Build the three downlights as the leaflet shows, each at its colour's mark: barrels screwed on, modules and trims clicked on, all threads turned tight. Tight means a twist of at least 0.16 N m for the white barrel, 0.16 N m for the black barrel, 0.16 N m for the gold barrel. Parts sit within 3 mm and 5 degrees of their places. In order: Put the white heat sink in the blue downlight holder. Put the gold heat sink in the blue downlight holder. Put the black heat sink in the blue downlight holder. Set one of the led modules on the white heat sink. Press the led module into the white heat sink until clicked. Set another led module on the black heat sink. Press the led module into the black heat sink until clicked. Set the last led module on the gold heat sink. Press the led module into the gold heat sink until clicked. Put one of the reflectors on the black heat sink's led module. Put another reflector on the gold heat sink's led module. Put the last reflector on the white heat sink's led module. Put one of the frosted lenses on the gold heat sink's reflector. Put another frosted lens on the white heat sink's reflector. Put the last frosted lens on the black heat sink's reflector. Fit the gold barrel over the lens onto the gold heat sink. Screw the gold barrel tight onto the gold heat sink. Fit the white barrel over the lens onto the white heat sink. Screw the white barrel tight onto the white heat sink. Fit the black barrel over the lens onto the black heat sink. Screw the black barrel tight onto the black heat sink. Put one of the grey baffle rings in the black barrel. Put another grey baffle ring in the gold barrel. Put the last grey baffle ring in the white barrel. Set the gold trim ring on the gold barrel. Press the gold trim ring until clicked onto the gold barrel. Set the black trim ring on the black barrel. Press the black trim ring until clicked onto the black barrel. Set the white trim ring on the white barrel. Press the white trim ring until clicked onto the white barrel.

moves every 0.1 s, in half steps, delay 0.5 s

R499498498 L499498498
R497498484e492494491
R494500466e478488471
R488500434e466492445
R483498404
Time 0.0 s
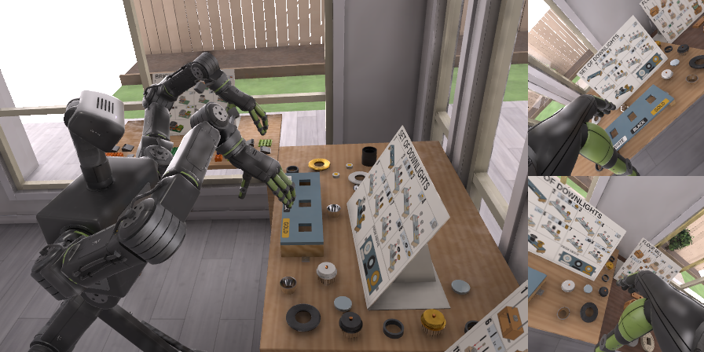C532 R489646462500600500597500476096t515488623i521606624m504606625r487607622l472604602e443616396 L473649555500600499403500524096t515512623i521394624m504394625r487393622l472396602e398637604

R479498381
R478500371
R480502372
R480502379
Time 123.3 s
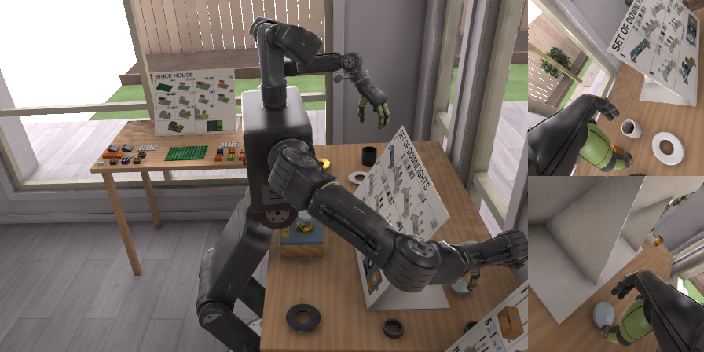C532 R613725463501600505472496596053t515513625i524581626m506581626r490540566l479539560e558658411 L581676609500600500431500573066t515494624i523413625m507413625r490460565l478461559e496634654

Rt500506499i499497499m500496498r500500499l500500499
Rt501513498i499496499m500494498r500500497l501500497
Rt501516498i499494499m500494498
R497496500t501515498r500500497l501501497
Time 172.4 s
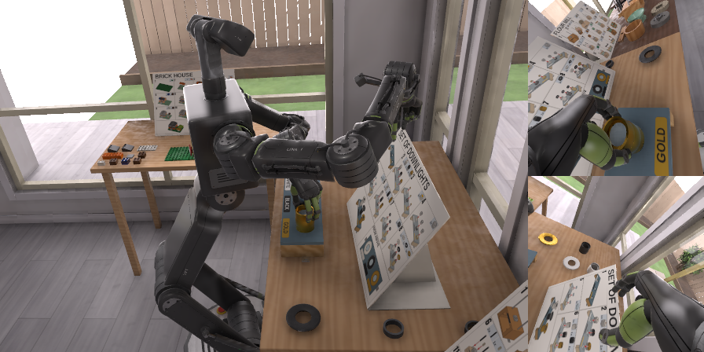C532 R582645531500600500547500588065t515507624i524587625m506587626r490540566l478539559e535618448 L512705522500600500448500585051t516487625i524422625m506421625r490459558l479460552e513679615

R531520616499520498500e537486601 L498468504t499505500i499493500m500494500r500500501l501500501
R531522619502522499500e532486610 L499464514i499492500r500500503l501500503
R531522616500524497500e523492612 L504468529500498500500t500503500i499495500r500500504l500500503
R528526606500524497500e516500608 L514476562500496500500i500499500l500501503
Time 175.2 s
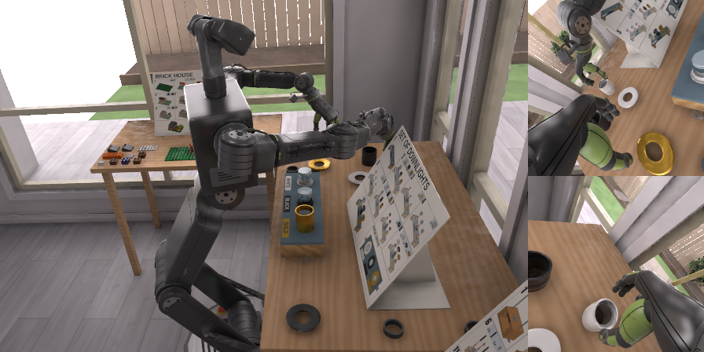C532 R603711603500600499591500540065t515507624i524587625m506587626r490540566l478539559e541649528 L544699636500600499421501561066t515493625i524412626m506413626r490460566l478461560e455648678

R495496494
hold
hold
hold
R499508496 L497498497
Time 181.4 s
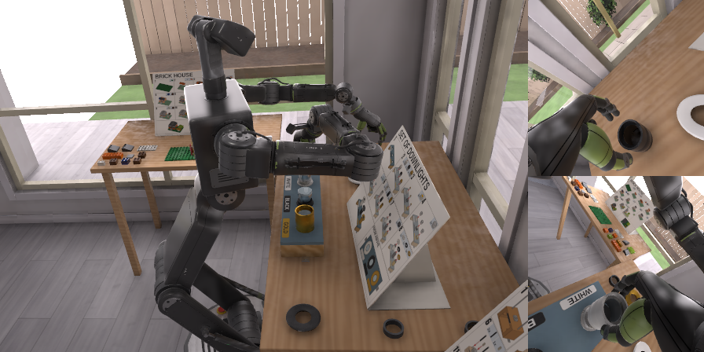C532 R519694588500600500459500591051t516513624i523579625m506579626r489543556l478542551e550646494 L587711640500600500403500524066t515493625i524412626m506413626r490460566l478461560e490660663

R499508498
R497506497
R497508497
R497508497
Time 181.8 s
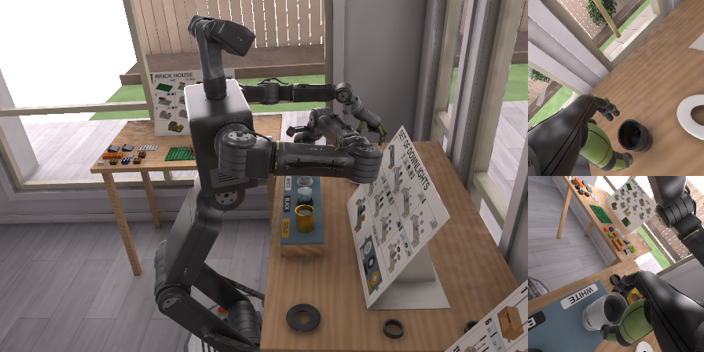C532 R519696588500600500459500591051t516513624i523579625m506579626r489543556l478542551e550648494 L587711640500600500403500524066t515493625i524412626m506413626r490460566l478461560e490660663

R499508498
R499506498
R497508497
R497508497
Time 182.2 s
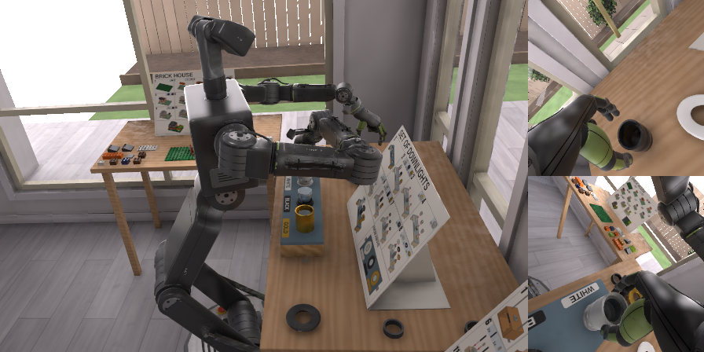C532 R519699588500600500459500591051t516513624i523579625m506579626r489543556l478542551e550649494 L587711640500600500403500524066t515493625i524412626m506413626r490460566l478461560e490660663

R499508496
R500508497
R499506498
hold
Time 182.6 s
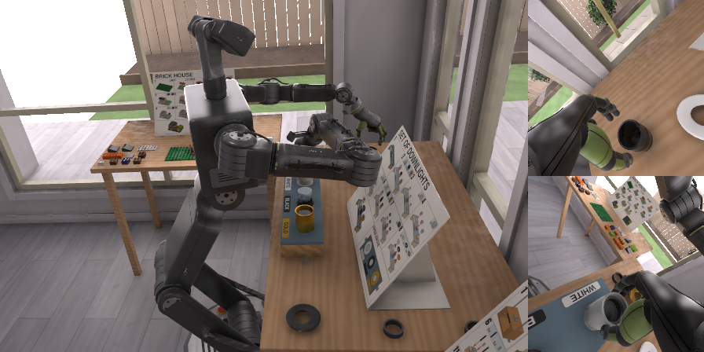C532 R519701588500600500459500591051t516513624i523579625m506579626r489543556l478542551e549651494 L587711640500600500403500524066t515493625i524412626m506413626r490460566l478461560e490660663

R499498498t500522497m500490498
hold
hold
hold
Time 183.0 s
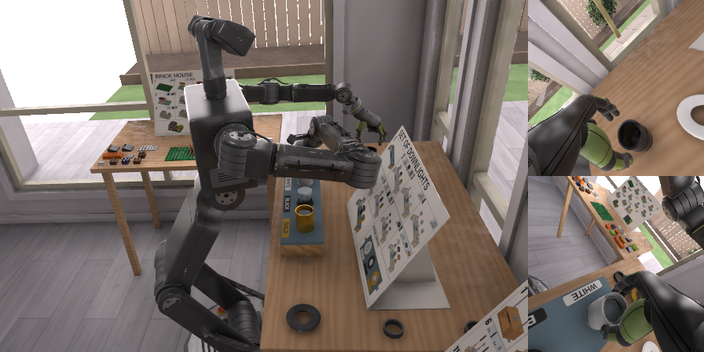C532 R519703588500600500459500591051t516513624i523579625m506579625r489543556l478542551e549652494 L587711640500600500403500524066t515493625i524412626m506413626r490460566l478461560e490660663

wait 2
R500498497500530500500
R500500497500560500500e496514490
R499500496500580500500e490536498
R499500496499590498500
R499498496500598497500
R499498498502606499500
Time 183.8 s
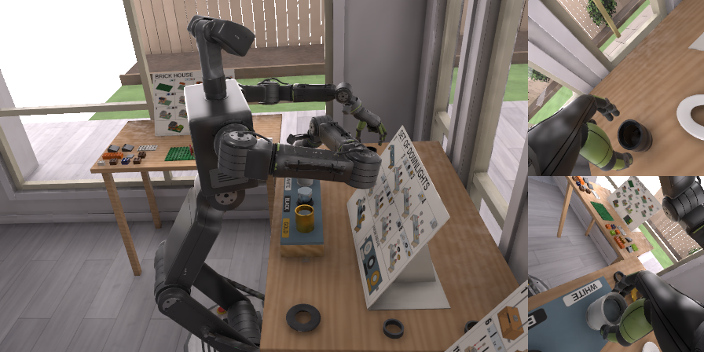C532 R519703588500600500467500594051t516513625i524578625m506579626r489543556l478542551e549651493 L587711640500600500403500524066t515493625i524412626m506413626r490460566l478461560e490660663

R499498498502612499500
R497498497499614498500t501521497i499490499e467536603
R497498497499604498500t500510499i500495500m500495499e469516598
R497498497499586498500t500499500i500501500m500501500e480486584
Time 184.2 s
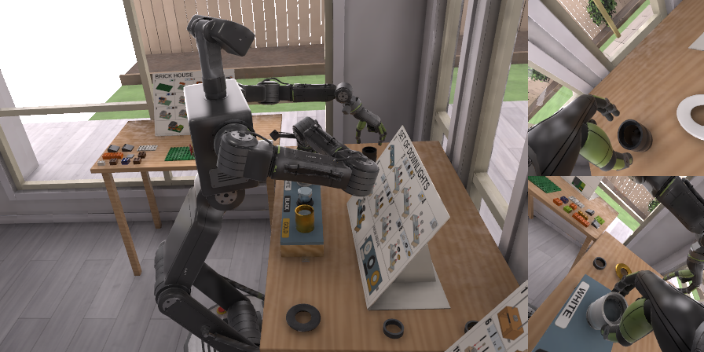C532 R519703587500600499530500595051t515513625i524579625m506579626r489543556l478542551e547660496 L587711640500600500403500524066t515493625i524412626m506413626r490460566l478461560e490660663

R497498497499534498500t500498500i500502500m500502500e507450542
R499498498499470498500t501496500i500504500m500504500
R499498498500422500500t501495500i500506500m500506500r500498502l501499502
R497498497498398501500i500504500m500504500r500499504l500499503e536456413
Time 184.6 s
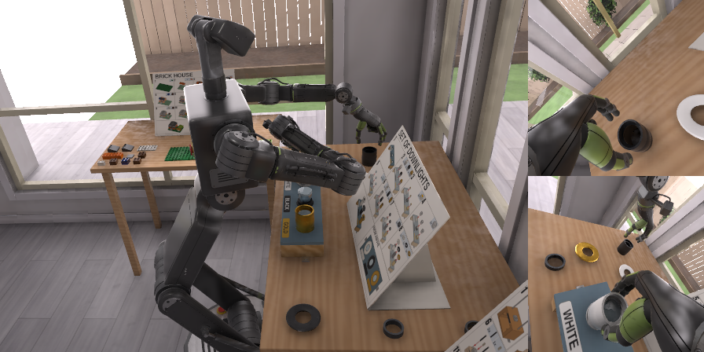C532 R519703587499600501590501544051t515513625i524579625m506579626r489543556l478542551e541667515 L587711640500600500403500524066t515493625i524412626m506413626r490460566l478461560e490660663

R497498497498388501500t500499500r500498507l501498506
R496498498498386501500t500501500l500499504e525450412
R496498498501394502500r500500504
R496496498503406503500r500500502l501500502
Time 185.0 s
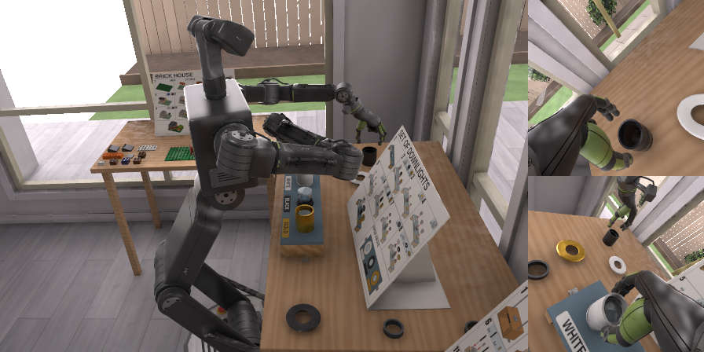C532 R519703588500600500585500553060t515509625i524583625m506584626r490543556l478541551e544659514 L587711640500600500403500524066t515493625i524412626m506413626r490460566l478461560e490660663

R497498497503414503500r500500502l501500502
R500496497501420502500
R500496497501424502500r500500502l500500502
R499496498503426503500
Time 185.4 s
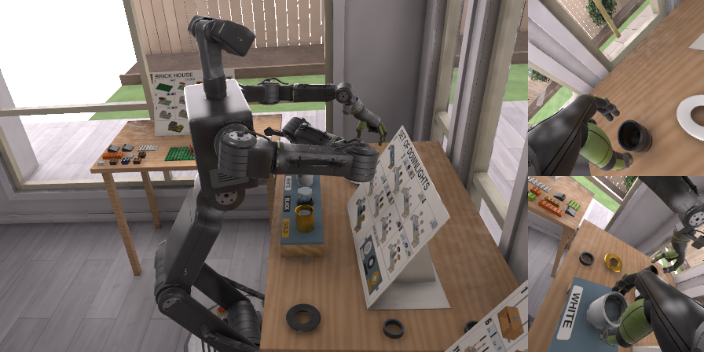C532 R518703587501600498521501598062t515508625i524585625m506586626r490541563l478540556e550648497 L587711640500600500403500524066t515493625i524412626m506413626r490460566l478461560e490660663

R497496500503422503500r500499501e491562523
R497496497501412502500e484582540
R498498494501402502500
R500496497501396502500
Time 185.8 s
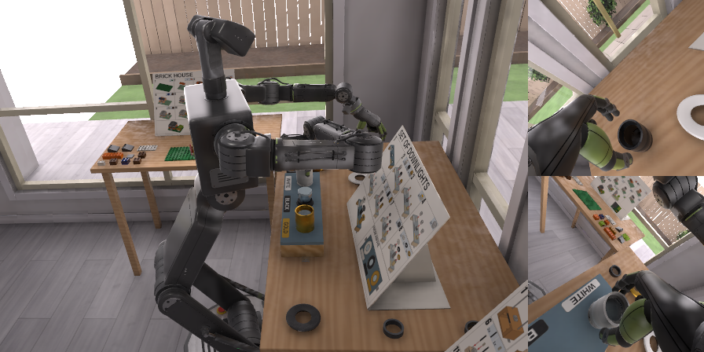C532 R518703587501600499462502593062t515508625i524585625m506586626r490541565l479539558e551641496 L587711640500600500403500524066t515493625i524412626m506413626r490460566l478461560e490660663

R499498498500390500500
R499496498499386498500e474484607
R502496499499390498500t500505500i500495500m500495500
R503496497499402498500
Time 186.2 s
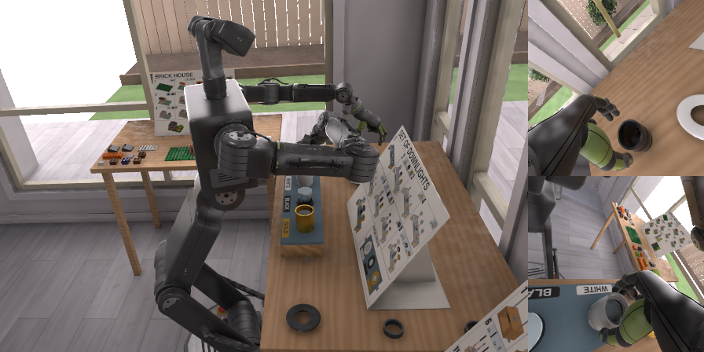C532 R518703587500600500415500552062t515508625i524585625m506586626r490540566l478539560e548652503 L587711640500600500403500524066t515493625i524412626m506413626r490460566l478461560e490660663

R502498496499438498500i500495500m500494500
R499500496500506497500t499499500i500495500m500494500e501494502
R499500496500564497500i500495500m500498500e522502452
R500500494500596497500t500501500i500499500m500499499
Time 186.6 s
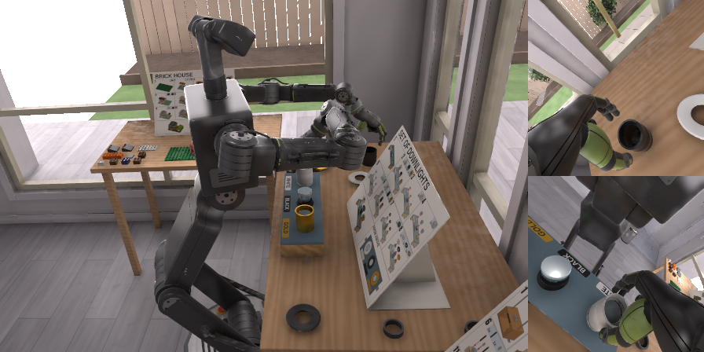C532 R518703587499600500404499474061t515509625i524584625m506585626r490540566l478539560e543651524 L587712640500600500403500524066t515493625i524412626m506413626r490460566l478461560e490661663

R499500498500610497500t501510499i499497499m500495498r500500499l501500499
R497500500500614497500t501518498i499494499m500491498r500500497l501500497e526506401
R498500501502612499500t501521497i499490498m499489497
R498498501502604499500t501519498i499490499r500500497
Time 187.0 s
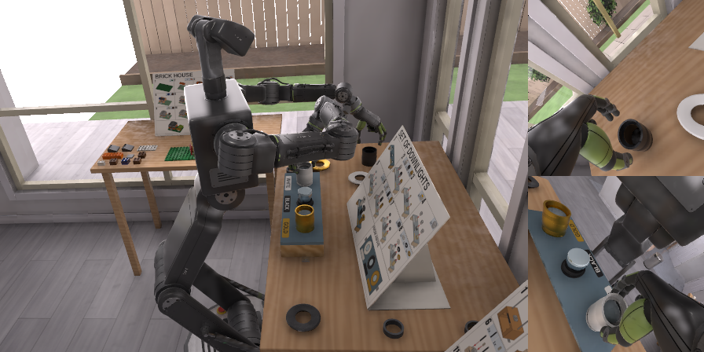C532 R518703587500600500405500469054t515509625i524578625m506579626r490540566l478539560e543650525 L587711640500600500403500524066t515493625i524412626m506413626r490460566l478461560e490660663

R500498500502598499500t501520497i499488498m499487497r500500497l501500498
R500500500502592499500i499489499l501501498
R500500500502586499500r500500497l500500498e502492466
R502500499502582499500m500488498r500501497l500500498
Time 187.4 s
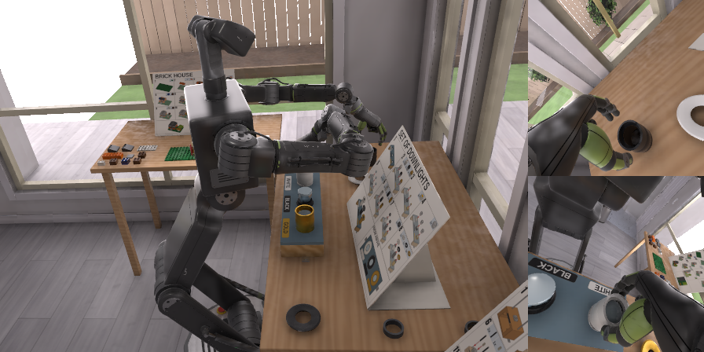C532 R518703587501600499412501548051t515513624i524578625m507579625r490540564l479539557e548652505 L587711640500600500403500524066t515493625i524412626m506413626r490460566l478461560e490660663

R502500499502582499500
R499500498502584499500r500501497l500501498
R499500498500590497500
R502500499499602498500
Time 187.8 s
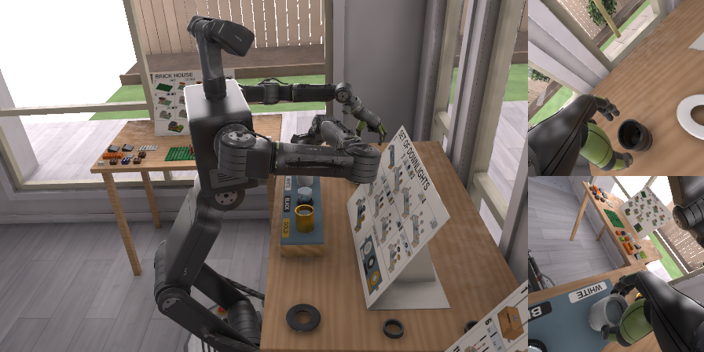C532 R518703587500600499461501592050t515513624i524577625m506579625r490540561l479540555e550649494 L587711640500600500403500524066t515493625i524412626m506413626r490460566l478461560e490660663

R502498499499610498500r500501499l500501499
R500498500500614497500
R499498498500608497500t500511499i499494499m500493499e463540598
R499498498499592498500t500501500i500499500m500499500r500499500l500499501
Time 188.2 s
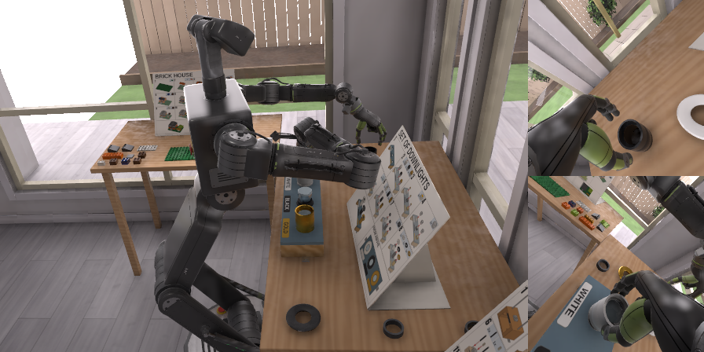C532 R518703588500600500523500597050t515513624i524577625m507579625r490541557l478541552e548655496 L587711640500600500403500524066t515493625i524412626m506413626r490460566l478461560e490660663

R497498497499560498500t500498500i500502500m500502500e486486560
R497498497499498498500t500497500i500504500m500504500e517454507
R499498496497440500500t501495500i500508500m500506500r500500502l501500501e535452454
R498498494498404501500r500500502l501498503
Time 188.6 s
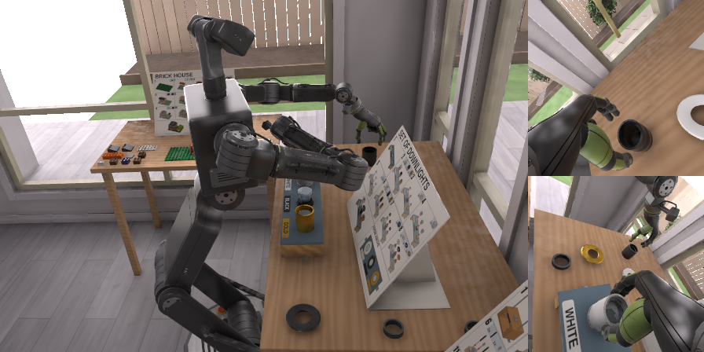C532 R519703588499600501586500551050t515512624i524577625m507579626r490542557l478541552e542665514 L587711640500600500403500524066t515493625i524412626m506413626r490460566l478461560e490660663

R496500495498390501500i499504500r500500505e537454405
R496498495498386501500t500501500l500499505
R495498497500390503500
R495496497503402503500r500500502e514442449
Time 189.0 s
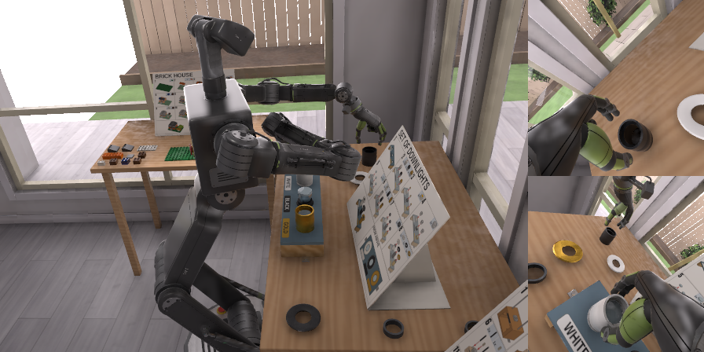C532 R519703588500600500589500546058t515508624i524581625m507583626r490541557l478540553e543660516 L587711640500600500403500524066t515493625i524412626m506413626r490460566l478461560e490660663

R497496497503412503500m500499500r500500502l501500502
R500496497503422503500r500500502
R500496497503428503500r500500502
R500496497501430502500r500500502
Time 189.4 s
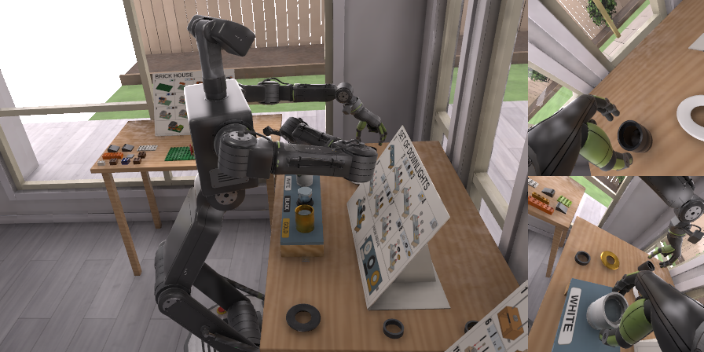C532 R518703587500600498529502596063t515507624i524585625m507586626r490541562l478539558e549650499 L587711640500600500403500524066t515493625i524412626m506413626r490460566l478461560e490660663

R499496498501430502500e497526515
R497496500501420502500e490574525
R497496497503410503500
R499496496501400502500
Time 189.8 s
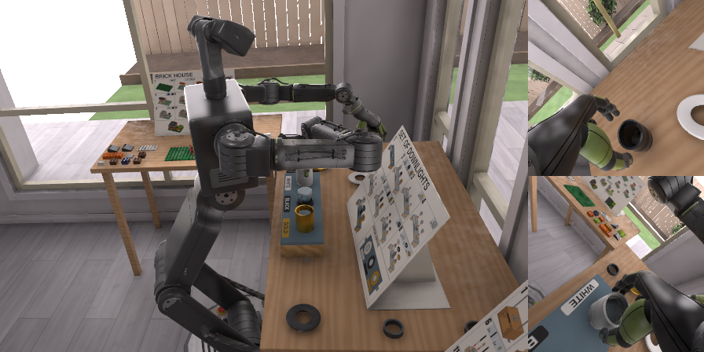C532 R518703587500600499470501595062t515508624i523585625m507585626r490541564l479539559e551640495 L587711640500600500403500524066t515493625i524412626m506413626r490460566l478461560e490660663

R500496497500392500500
R499498498500388500500
R500498497500388500500t500501500i500499500m500498500
R500498497500394500500t500505500i500495500m500495500e467482597
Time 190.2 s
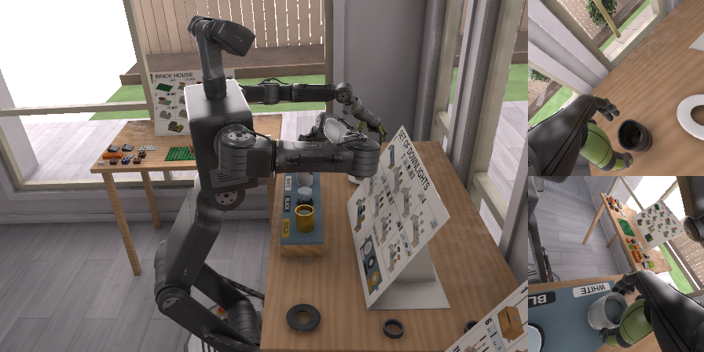C532 R518703587500600500422500563062t515508624i523585625m507585626r490540566l479539560e549650501 L587711640500600500403500524066t515493625i524412626m506413626r490460566l478461560e490660663

R500496497499406498500m500494500
R500496497499436498500t500505500i500495500m500494500
R500498497499472498500t499500500i500495500m500499499
Ri500495500
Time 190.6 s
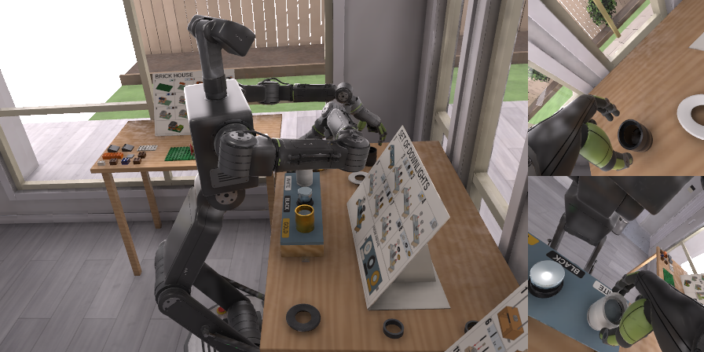C532 R519703587499600501401500487062t515508624i523585625m507585626r490540566l479539560e544651520 L587711640500600500403500524066t515493625i524412626m506413626r490460566l478461560e490660663

Rt500502500i500499500m500498499
Rt501511499i500497499m500494499r500500499l500501499
Rt502519498i499494499m499490498r500500497l500500497
R499498498502508499500t502521497i499491499m499489498l501500497
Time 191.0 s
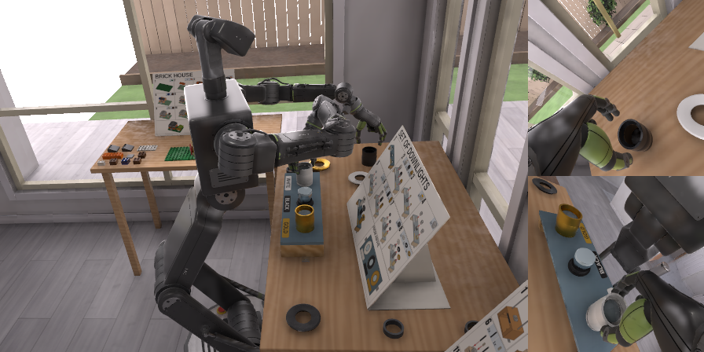C532 R518703587499600500418499443054t516511624i524580626m507580626r490540566l479539560e540649531 L587711640500600500403500524066t515493625i524412626m506413626r490460566l478461560e490660663

R497498497502536499500r500500497l501500497
R496500495500568500500t501520497i499489499m500487498r500500497l501501497e524508448
R496500495500594500500
R497500497502608499500t501521497i499490499m500488498r500500497l500500498
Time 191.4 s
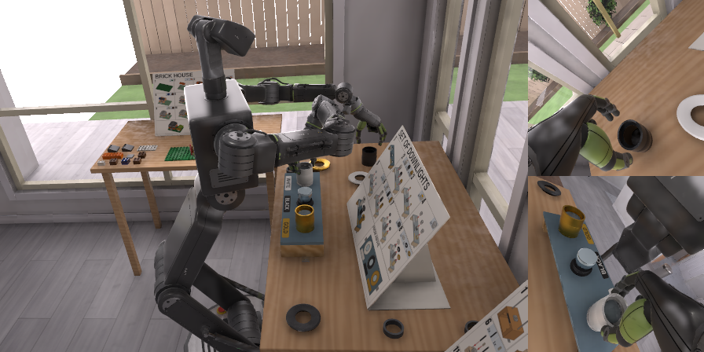C532 R519703587500600500418499443051t515513624i524579625m507580625r490541565l479539558e540648532 L587711640500600500403500524066t515493625i524412626m506413626r490460566l478461560e490660663

R497502497502612499500r500500497l500500498e527508400
R497502497500610500500
R499502498500602500500
R499502498500594497500r499501498l500501499e513468439
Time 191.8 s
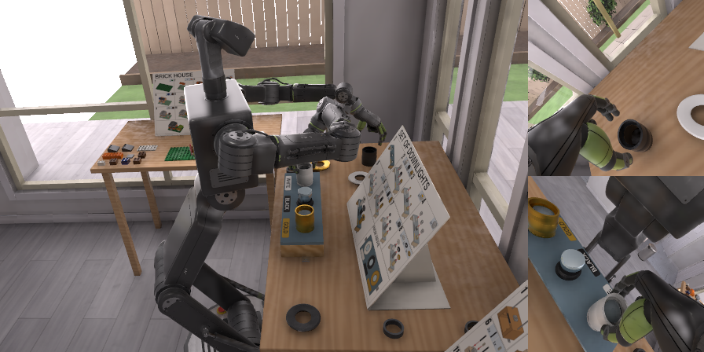C532 R519703587500600500401500484050t515513624i523578625m506579625r490540561l479540555e544650521 L587711640500600500403500524066t515493625i524412626m506413626r490460566l478461560e490661663

R499502498500586497500
R499502498500580497500
R497502497499576498500t502521497r500501499l500501499e500502479
R497504497499576498500
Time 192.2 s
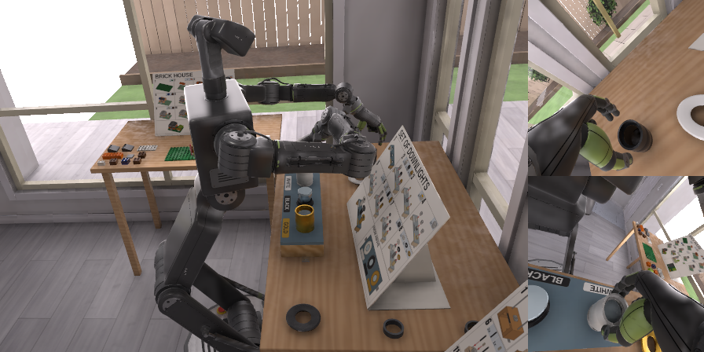C532 R518703587499600500420500560050t515513624i523578625m506579625r491540558l479540553e549650502 L587711640500600500403500524066t515493625i524412626m506413626r490460566l478461560e490660663

R499504498500578497500e494538500
R499502498500580497500r500502499
R499502498499590498500
R499502498499604498500
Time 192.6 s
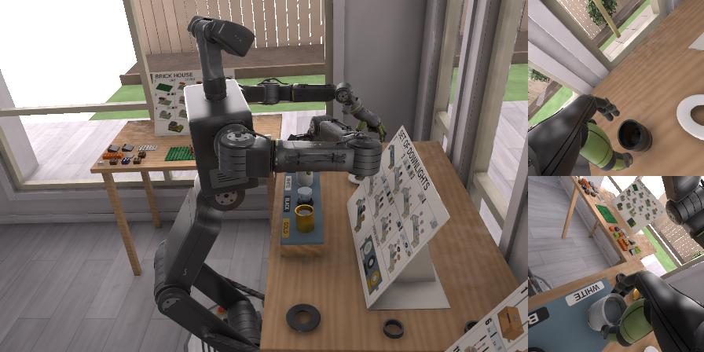C532 R518703588500600500468500595050t515513624i523578625m506579625r490541557l478541552e550645494 L587711640500600500403500524066t515493625i524412626m506413626r490460566l478461560e490660663

R500502500499612498500e477546586
R500502500497614497500t502519497i499491499m500490498
R499500498497606497500t501509499i500496499m500495499
R499500498497590497500t500499500i500501500m500501500e464526584
